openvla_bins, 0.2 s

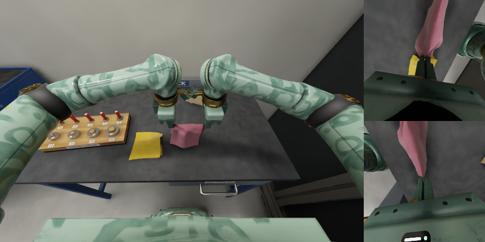R 97 14 460, 3 62 79, 0 -79 62, 2. L -42 11 462, 2 62 79, -1 79 -62, 2. Base. Head 0 52. Camera 1342, 0 -62 -79

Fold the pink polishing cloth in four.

126 139 120 128 128 127 6 126 139 120 128 128 128 11 128 128 128 128 128
